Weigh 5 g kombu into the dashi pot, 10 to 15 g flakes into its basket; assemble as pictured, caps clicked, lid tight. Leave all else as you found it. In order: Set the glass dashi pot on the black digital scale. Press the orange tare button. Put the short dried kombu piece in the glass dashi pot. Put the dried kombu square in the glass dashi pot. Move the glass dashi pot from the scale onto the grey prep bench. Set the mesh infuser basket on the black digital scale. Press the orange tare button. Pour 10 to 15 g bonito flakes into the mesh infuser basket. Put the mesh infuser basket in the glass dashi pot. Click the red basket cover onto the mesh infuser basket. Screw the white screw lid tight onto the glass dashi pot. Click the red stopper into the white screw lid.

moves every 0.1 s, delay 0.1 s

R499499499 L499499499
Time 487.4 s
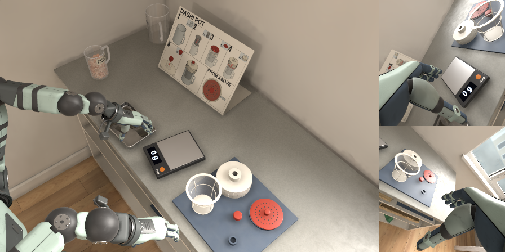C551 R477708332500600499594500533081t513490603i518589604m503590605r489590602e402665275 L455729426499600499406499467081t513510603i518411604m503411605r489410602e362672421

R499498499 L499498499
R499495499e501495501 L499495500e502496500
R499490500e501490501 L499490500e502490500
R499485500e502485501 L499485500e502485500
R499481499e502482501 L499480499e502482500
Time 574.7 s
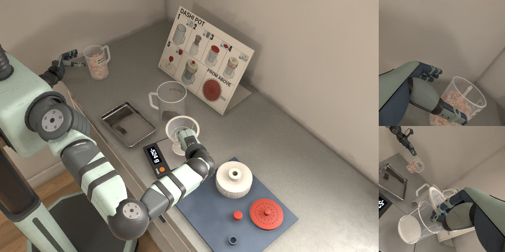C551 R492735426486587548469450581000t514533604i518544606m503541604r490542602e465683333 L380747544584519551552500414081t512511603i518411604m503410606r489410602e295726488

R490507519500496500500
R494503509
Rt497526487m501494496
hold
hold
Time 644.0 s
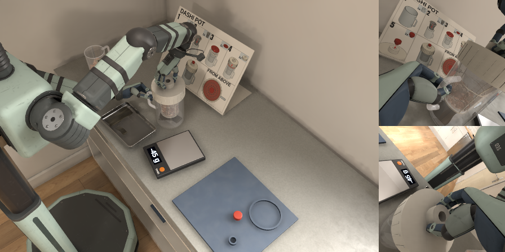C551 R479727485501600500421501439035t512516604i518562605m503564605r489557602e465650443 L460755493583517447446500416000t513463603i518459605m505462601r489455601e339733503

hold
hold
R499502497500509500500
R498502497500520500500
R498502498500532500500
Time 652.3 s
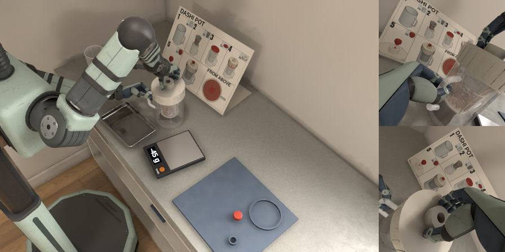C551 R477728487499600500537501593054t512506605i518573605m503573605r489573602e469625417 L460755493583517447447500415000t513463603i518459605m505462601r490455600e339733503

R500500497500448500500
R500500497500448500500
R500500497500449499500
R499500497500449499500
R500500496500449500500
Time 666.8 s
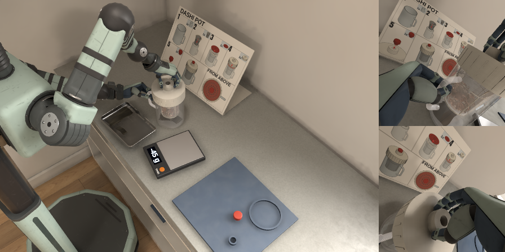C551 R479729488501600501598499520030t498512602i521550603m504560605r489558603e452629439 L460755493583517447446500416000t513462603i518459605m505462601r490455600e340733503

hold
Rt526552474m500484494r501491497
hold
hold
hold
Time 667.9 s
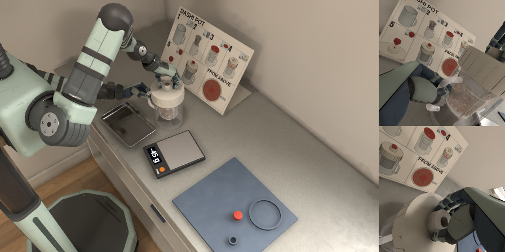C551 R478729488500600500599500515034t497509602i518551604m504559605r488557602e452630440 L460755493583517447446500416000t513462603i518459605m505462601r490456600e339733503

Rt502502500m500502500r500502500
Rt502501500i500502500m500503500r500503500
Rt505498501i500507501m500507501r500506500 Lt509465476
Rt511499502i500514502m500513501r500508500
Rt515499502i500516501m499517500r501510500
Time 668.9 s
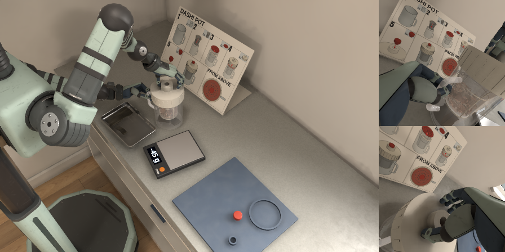C551 R479729487500600500599500513064t515504604i518579604m503583604r489573602e452630441 L460755493583517447446500416000t513462603i518459605m505462601r490456600e339733503

R499499499500499500500i500493501m500494501
R498497499500497500500
R498496499500488500500i500496500m500495500
R498497500500476500500t500503500m500499500
R499498499500466500500t500500501i500499500m500497500
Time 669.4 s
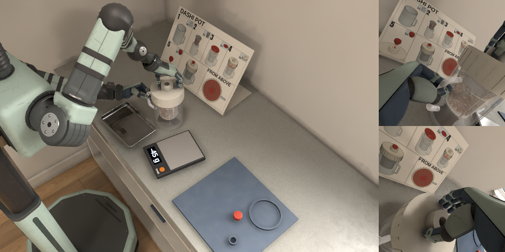C551 R479729487500600500598500521056t513506604i518573605m503576605r489573602e452629439 L460755493583517447446500416000t513462603i518459605m505462601r490456600e339733503

R499499498501459500500t500499500
R499499498501463500500
R499499499501474500500t498501500
R499500499500486500500
R500500499500494500500t497502500
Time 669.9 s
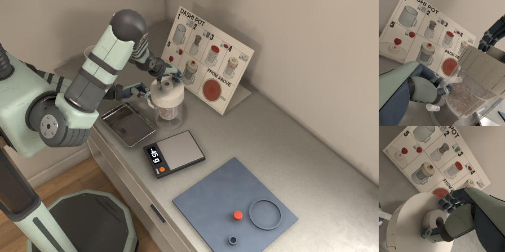C551 R478728487500600501569500573056t514504604i518572605m503573605r489573602e462625426 L460755493583517447447500416000t513462603i518459605m505462601r490456600e339733503

hold
R501499499t496503500
Rt496501500i500498500m500499500r500499500
Rt498500500i500495500m500496500r500496500
Ri500494500m500495500r500495500
Ri500494500m500495500r500495500
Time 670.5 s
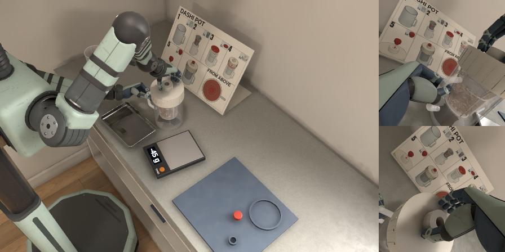C551 R478728487500600501565500576055t514504605i518571605m503572605r489572602e464625424 L460755493583517447446500416000t513462603i518459605m505462601r490456600e339733502

Rt498500500i500495500m500495500r500495500
Ri500495500m500495500r500495500
Ri500496500m500495500r500495500
Rt498500500i500495500m500495500r500495500
Ri500496500m500495500r500495500
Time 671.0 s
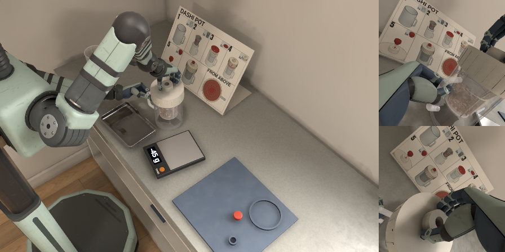C551 R478728487500600500565500576048t514503605i518562605m503564605r489564602e464625424 L460755493583517447446500416000t513462603i518459605m505462601r490456600e339733503

Ri500496500m500495500r500495500
Ri500496500m500495500r500495500
Ri500496500m500495500r500495500
Ri500496500m500495500r500495500
Ri500496500m500495500r500495500
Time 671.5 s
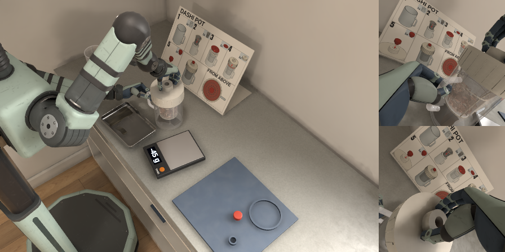C551 R478728487500600500565500576042t513502605i518556605m503556605r489556602e464625424 L460755493583517447446500416000t513462603i518459605m505462601r490456600e339733503

Ri500496500m500499500r500494500
Ri500496500r500494500
Ri500495500r500494500
Rt500515500i499494498m500494498r500498500
Rt502535495i499484493m501489496r501496498
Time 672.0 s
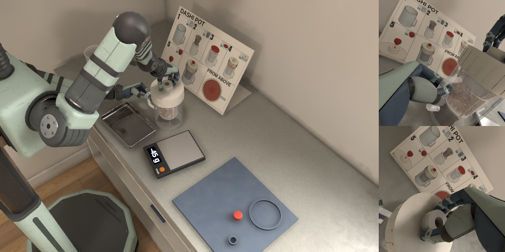C551 R478728487500600501565500576039t513501605i518551606m503554606r489548603e464625424 L460755493583517447446500416000t513462603i518459605m505462601r490456600e339733503

Rt504551485i499476487m501485493r501498498
Rt504552483i499475486m501484493r501494497
Rt503552481i498473485m501481492r501492496
Rt502547484i499474487r501493497
Rt500541488i498477489m498483493
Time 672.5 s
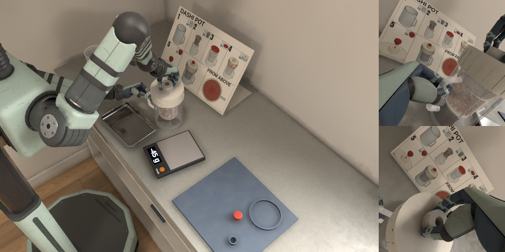C551 R478728487500600500565500576033t516506605i518550605m508553606r490547602e464625424 L460755493583517447446500416000t513462603i518459605m505462601r490456600e339733503

Rt499545486i498476488m495482492
Rt500548484i498475487
Rt500546486i498477489
R499500497t501550482i498474486m500481491
R498500495t502553480i498472485r501493497
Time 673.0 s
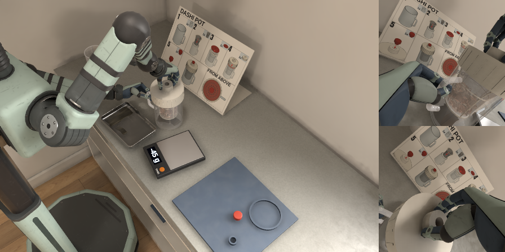C551 R478728487500600501565499576033t515505605i517549605m505552606r490547602e464625424 L460755493583517447446500416000t513462603i518459605m505462601r490456600e339733503

R497501493i498472484
R497502491
R498504492499501500500t501552480
R499507494498503500500
R499508496498507501500
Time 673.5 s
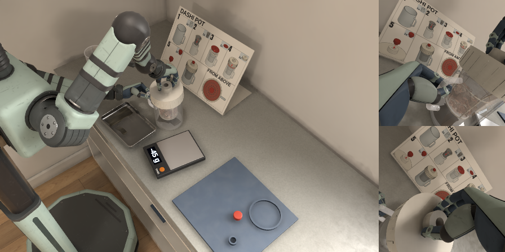C551 R477728486501600502565498576032t515506604i518548605m500552606r490547602e464624424 L460754493583517447446500416000t513462603i518459605m505462601r490456600e339733502

R499507496498513501500
R499507495499517501500i498473485m504480490r501493497
R499507495499518501500
R499507494498518501500
R499507495498518501500
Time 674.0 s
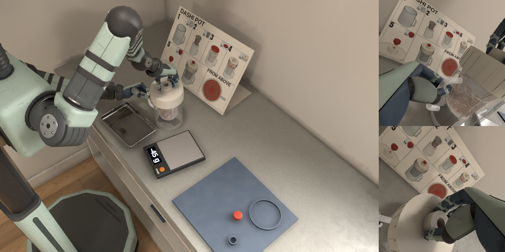C551 R478728486501600502581498558032t508505604i518547605m506553606r490550602e459624429 L460755493583517447446500416000t513462603i518459605m505462601r490456600e339733502

R499507495499517501500t510553480i498475486m498480490r501490496
R499507495499516501500
R499507494498511501500t517552481i498477487m499479490r501488495
hold
R499507494499503502500t521553480i498480488
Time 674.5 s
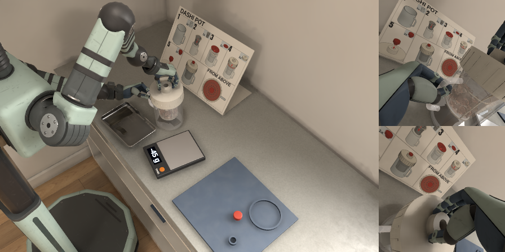C551 R478728486502600501592498538030t502505603i518543604m502553606r489552603e454626435 L460754493583517447446500416000t513462603i518459605m505462601r490455601e340733502

hold
Rt519550483i499483490m503483492r501490496
Rt509524498i499492496m502491497r501496499
Rt499500500i500501500m499500500r500500501
Rm498501500r500501500
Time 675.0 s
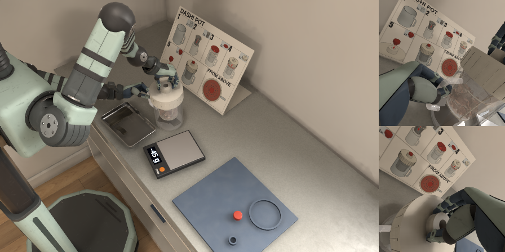C551 R478728486501600501592498538031t504505604i518544604m503553606r489552602e454626435 L460754493583517447446500416000t513462603i518459605m505462601r490455601e340733502

Rt499500499
Rt500501500i500501500m499502501r500501499
Rt501500499i500502500m499503501r500502500
Rt503499500i500508501m499509502r500507500
Rt508503501i500519501m500513502r500510500
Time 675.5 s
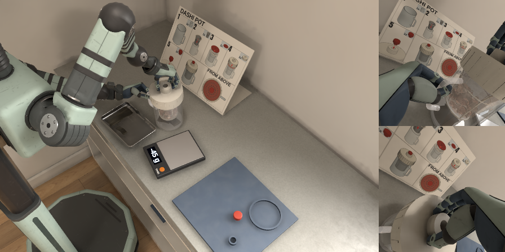C551 R478729486501600501593499537035t502502603i518545603m502554604r489555602e454626436 L460754493583517447446500416000t513462603i518459605m505462601r490455601e339733502

Rt509503502i500526501m500518502r501511500
Rt507502501i499528499m501519500r501511500
Rt504498501i498525497m501520499r500510500
Rt503493500i499516498m502522498r500511500
Rt503492500i500502501m502517498r500508500
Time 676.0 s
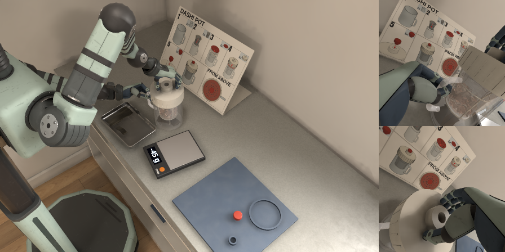C551 R478729485501600500593499536064t511503604i517581603m503578604r489571602e454626436 L460755493583517447446500416000t513462603i518459605m505462601r490456600e339733503

Rt503492500i501495503m500502501
Rt502496500i501494502
Rt500502500m499492502
Rt499505500
hold
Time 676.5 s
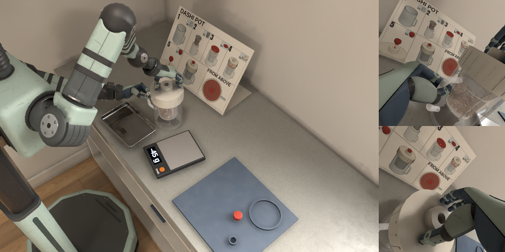C551 R478730485501600500593499536073t513497604i518579605m504586604r489578602e454626436 L460755493583517447446500416000t513462603i518459605m505462601r490456600e339733502

R498500498m500493501
R498498497
R497497496500497500500m500494500
R497496497500492500500r500501500e508498491
R498496497500482500500
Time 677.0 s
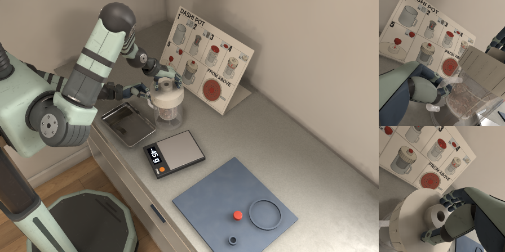C551 R477729484501600500592499539065t512501604i518578605m504579605r489578602e454625435 L460755493583517447446500416000t513462603i518459605m505462601r490456600e339733503

R499498498500470500500
R498500498500460500500
R498500498500454500500
R498500498500450500500
R498499498500448500500
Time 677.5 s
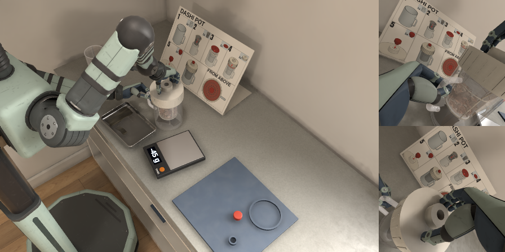C551 R476728483500600500549500587065t512501604i518578605m504578605r489578602e466624420 L460755493583517447447500416000t513462603i518459605m505462601r490456600e339733503

R499499498500448500500
R499500498500448500500
R499500497500448500500
R499499497500448500500
R499499497500448500500
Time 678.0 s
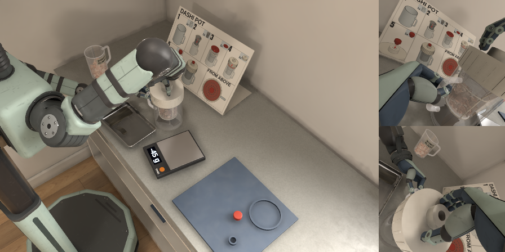C551 R476728482501600500458501591065t512501604i518578605m504578605r489578602e477632409 L460755493583517447447500415000t513462603i518460605m505462601r490456600e339733503

R499500497500448500500
R500500498500450500500
R500500498500453500500
R499500497499462500500
R499499497499474500500
